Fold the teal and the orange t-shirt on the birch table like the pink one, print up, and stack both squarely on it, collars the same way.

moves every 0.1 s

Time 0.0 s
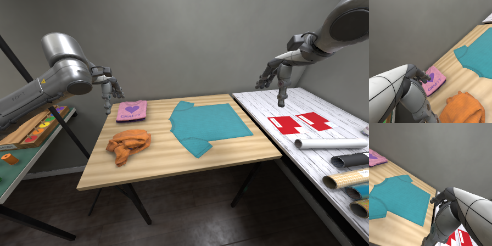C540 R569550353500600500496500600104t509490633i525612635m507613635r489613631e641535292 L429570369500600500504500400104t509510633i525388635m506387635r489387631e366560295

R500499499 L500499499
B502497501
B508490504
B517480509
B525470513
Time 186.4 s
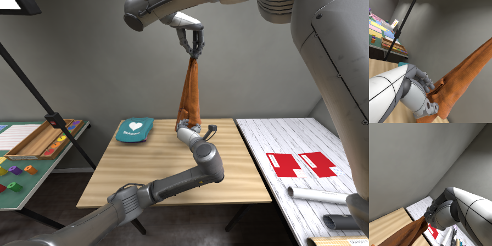C540 R507531395520597509589478540000t519551632i525559636m507554634r489552631e535485313 L509599370528533590595501470034t515474634i525424635m507424635r488424631e449627294

Rt501516493 L514501506502493499500i500501500
Rt501516493 L511501507502493499500i500501500m500501500e517491507
Rt501516492 L507500507501494499500e511489511
Rt501516492 L504499508e504490511
Rt501516492 L502500509500499500500e500492510
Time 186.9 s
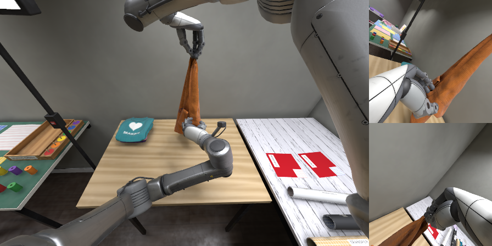C540 R507531395520597509589478540000t519551632i525559636m507554634r489552631e535485313 L513599375520531593598500479033t515474634i525425635m507425635r488424631e457623298

Rt501516493 L500499509e499494508
Rt501516493 L500499509e500495505
Rt501516493 L501499509e501496504
Rt501516492 L501500509e501496504
Rt501516492 L501500509
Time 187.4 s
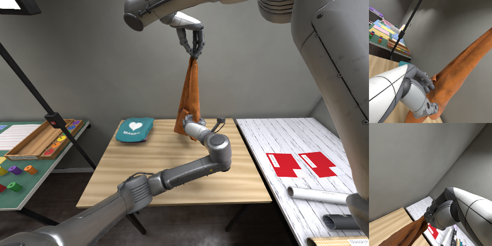C540 R507531395520597509589478540000t519551632i526559637m507554634r489552631e535485313 L514600381519531593598500480033t515474634i525425635m507425635r488424631e457620301

Rt501516492 L500499509
Rt501516493 L500499508
Rt501516493 L500499508
Rt501516493 L500499507
Rt501516492 L500499507
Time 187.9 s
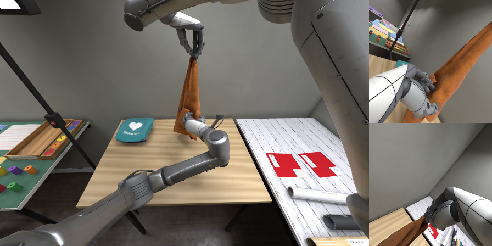C540 R507531395520597509589478540000t519551632i526559637m507554634r489552631e535485313 L514600386520531593598500479033t515474634i525425635m507425635r488424631e458619302

Rt501516492 L500499507
Rt501516492 L500499505
Rt501516493 L500499502
Rt501516493
Rt501516493
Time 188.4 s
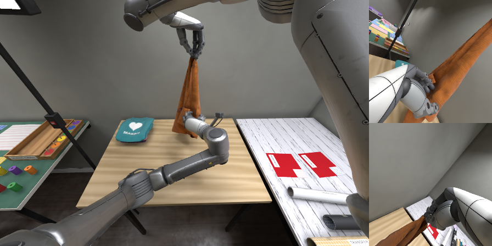C540 R507531395520597509589478540000t519551632i526559637m507554634r489552631e535485313 L514600388520531593598500479033t515474634i525425635m507425635r488424631e458618303

Rt501516492
Rt501516492
Rt501516492
Rt501516493
Rt501516493
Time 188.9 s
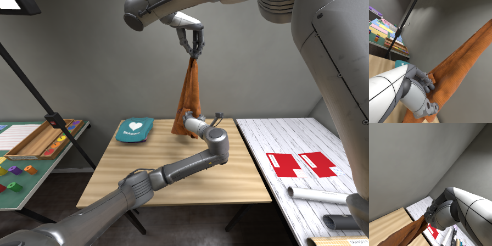C540 R507531395520597509589478540000t519551632i525559636m507554634r489552631e535485313 L514600388520531593598500479033t515474634i525425635m507425635r488424631e458618303

Rt501516493
Rt501516492
Rt501516492
Rt501516492
Rt501516493
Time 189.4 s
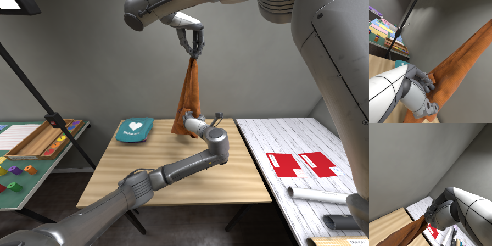C540 R507531395520597509589478540000t519551632i525559636m507554634r489552631e535485313 L514600388520531593598500479033t515474634i525425635m507425635r488424631e458618303

Rt501516493
Rt501516493
Rt501516492
Rt501516492
Rt501516492
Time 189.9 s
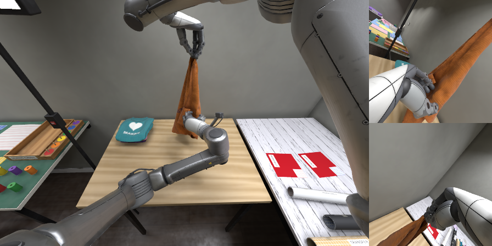C540 R507531395520597509589478540000t519551632i526559637m507554634r489552631e535485313 L514600388520531593598500479033t515474634i525425635m507425635r488424631e458618303

Rt501516493
Rt501516493
Rt501516493
Rt501516492
Rt501516492 Lt500497500i500502500m500502500r500502500
Rt501516492 L499499499t500494499i500503499r500506500
Rt501516493 Lt500499500i500501500m500501500r500501500
Rt501516493 L498499499t500498500i500503500m500503500r500502500
Rt501516493 Lt500494499i500503500m500502500r500504500
Rt501516492 L499498498t501483496i499509498m500505499
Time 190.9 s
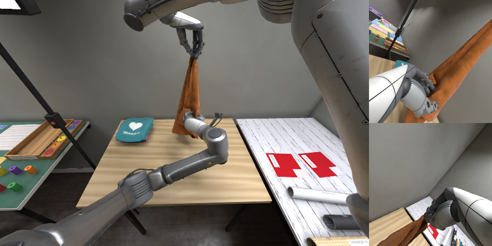C540 R507531395520597509589478540000t519551632i526559637m507554634r489552631e535485313 L513600388520531593598500479024t515469634i525429635m507428635r489429631e458618303

Rt501516492 L499498498t502475492i498513496m500507498r500504500
Rt501516492 L498499499t501480493i499511497m500507498r500503500
Rt501516493 Lt500488496i499508498m500506499r500504500
Rt501516493 L499499499t500490496m499504499
Rt501516493 L498499498t500488495i499510497m499505499r500504500
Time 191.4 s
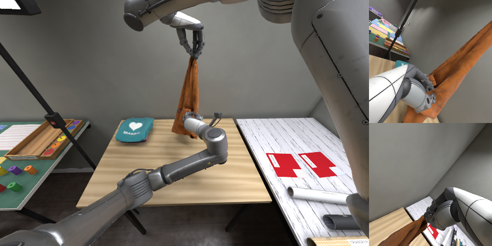C540 R507531395520597509589478540000t519551632i526559637m507554634r489552631e535485313 L512600388520531593598500479001t518453630i524437634m506436634r489435631e457618303

Rt501516492 Lt500488495
Rt501516492 L499499499t500487495i499511497m500505499r500503500
Rt501516492 L499499499t500486494i499511496
Rt501516493 L498499499t501486494i499512496m500505498r500502500
Rt501516493 Lt501485494m500506498
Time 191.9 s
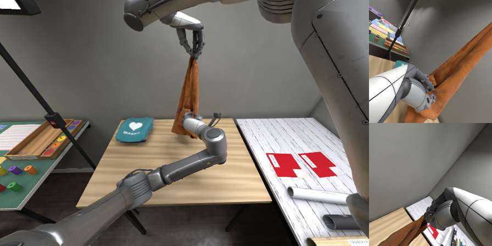C540 R507531395520597509589478540000t519551632i526559637m507554634r489552631e535485313 L512600388520531593598500479000t518453631i524437634m506437634r489439632e456618303

Rt501516493 Lt501485494
Rt501516492 Lt501485494i498512496r500501500
Rt501516492 L500498498t501484493i498513495r500502500
Rt501516492 L501497495499501500500t501484493
Rt501516493 L501497493t501484493e498499502
Rt501516493 L501497492498502501500t501484493m500506497
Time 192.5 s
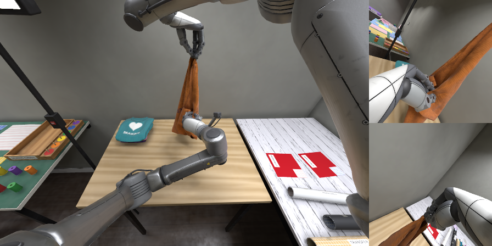C540 R507531395520597509589478540000t519551632i526559637m507554634r489552631e535485313 L512599387521532593598500478000t518453631i524437635m506438634r489442632e456618303

Rt501516493 L501496491498502501500t501484493
Rt501516492 L501495490498502501500t501484493
Rt501516492 L501495489498503501500t501484493m500506498
Rt501516492 L501495488498503501500t501484493
Rt501516493 L502495488497503501500t501484493
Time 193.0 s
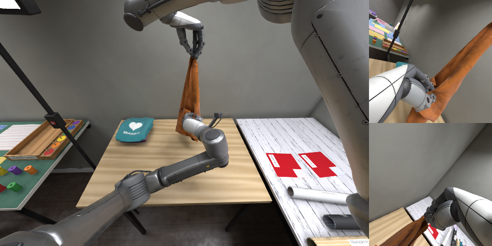C540 R507531395520597509589478540000t519551632i526559637m507554634r489552631e535485313 L512597382524536590597500474000t518453631i524437635m507438635r489442632e455619302

Rt501516493 L502494488497503501500t501484493
Rt501516493 L502494488497503501500t501483493i498513495
Rt501516492 L501495489498502501500t501483493
Rt501516492 L501495490498502500500t501483493e499499501
Rt501516492 L502496491498502500500t501483493i499514495m499507497
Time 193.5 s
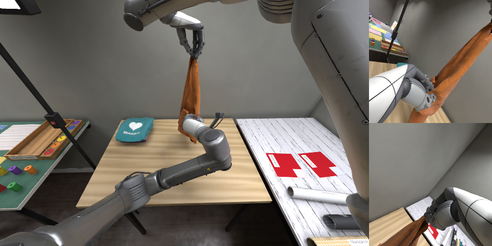C540 R507531395520597509589478540000t519551632i526559637m507554634r489552631e535485313 L514595376529541587595500469000t518453632i524437635m507438635r489442632e455620302

Rt501516493 L501496492498502501500t501483493r500501500
Rt501516493 L501496492498502501500t501483493
Rt501516493 L501497494t501483492i498514495
Rt501516492 Lt501483492
Rt501516492 L500499498t501483492
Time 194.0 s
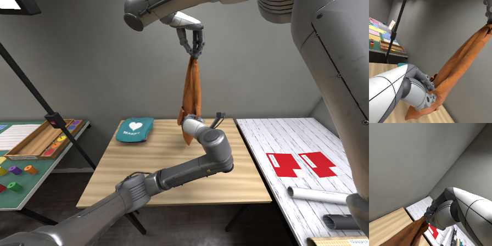C540 R507531395520597509589478540000t519551632i526559637m507554634r489552631e535485313 L514594373530544585594500466000t518453632i525438635m506438635r489443632e456620301

Rt501516492 Lt501482492
Rt501516493 Lt501482492
Rt501516493 Lt501482492i497514494m500508497
Rt501516493 Lt501482492r500501500
Rt501516492 Lt501482492
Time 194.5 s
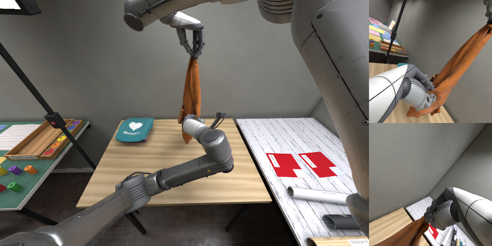C540 R507531395520597509589478540000t519551632i526559637m507554634r489552631e535485313 L514594373530544585594500466000t518453632i525438635m506438635r489443632e456620301

Rt501516492 Lt501482492
Rt501516492 Lt501482492
Rt501516493 Lt501482492
Rt501516493 Lt501482492
Rt501516493 Lt501482492
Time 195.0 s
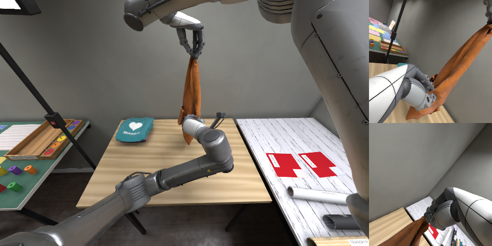C540 R507531395520597509589478540000t519551632i526559637m507554634r489552631e535485313 L514594373530544585594500466000t518453632i524438635m506438635r489444632e456620301

Rt501516492 Lt501482492
Rt501516492 Lt501482492
Rt501516492 Lt501482492
Rt501516493 Lt501482492
Rt501516493 Lt501482492
Rt501516493 Lt501482492
Rt501516492 Lt501482492
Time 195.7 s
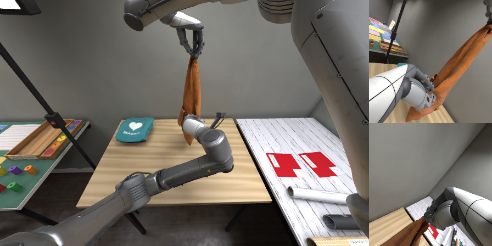C540 R507531395520597509589478540000t519552632i526559637m507554634r489552631e535485313 L514594373530544585594500466000t518453632i524438635m506438635r489444632e456620301

Rt501516492 Lt501482492
Rt501516492 Lt501482492
Rt501516493 Lt501482492
Rt501516493 Lt501482492
Rt501516493 Lt501482492
